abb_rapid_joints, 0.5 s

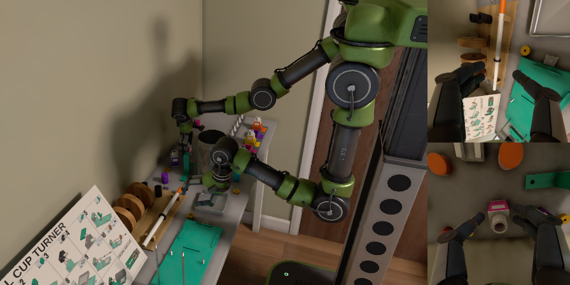R joints -8 41 39 -38 -86 -79, 684 -204 846, 0 3 -100, -3 100 3, 47, tips 0 -33 146, 12 32 147, -12 31 147. L joints -3 -8 119 0 -106 3, 506 202 928, 71 0 -71, -71 0 -71, 47, tips 0 33 145, 12 -31 147, -12 -31 147. Torso joints 684. Base. Camera 157 1104 1751, 25 -81 -53, -95 -30 2
T_ROB_R: MoveAbsJ [-7.7,41.2,39.0,-38.3,-86.2,-79.1], vmax, fine, tool0;
T_ROB_R: g_MoveTo 47.5;
T_ROB_R: Set_thumb [0.0,-32.9,145.6];
T_ROB_R: Set_index [11.5,31.9,146.6];
T_ROB_R: Set_middle [-11.5,31.4,146.7];
T_ROB_L: MoveAbsJ [-3.4,-8.4,119.5,-0.3,-105.9,3.3], vmax, fine, tool0;
T_ROB_L: g_MoveTo 47.2;
T_ROB_L: Set_thumb [0.0,32.8,145.3];
T_ROB_L: Set_index [11.5,-31.5,146.6];
T_ROB_L: Set_middle [-11.5,-31.5,146.6];
Set_torso [683.5];
Set_base [0.0,0.0,0.0];

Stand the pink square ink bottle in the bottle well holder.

T_ROB_R: MoveAbsJ [-7.8,40.6,39.9,-38.4,-86.3,-79.1], vmax, fine, tool0;
T_ROB_R: g_MoveTo 29.9;
T_ROB_R: Set_thumb [0.0,-23.5,145.6];
T_ROB_R: Set_index [11.5,22.7,146.6];
T_ROB_R: Set_middle [-11.5,22.1,146.7];
T_ROB_L: g_MoveTo 47.4;
T_ROB_L: Set_thumb [0.0,33.1,145.4];
T_ROB_L: Set_index [11.5,-32.1,146.2];
T_ROB_L: Set_middle [-11.5,-32.1,146.2];
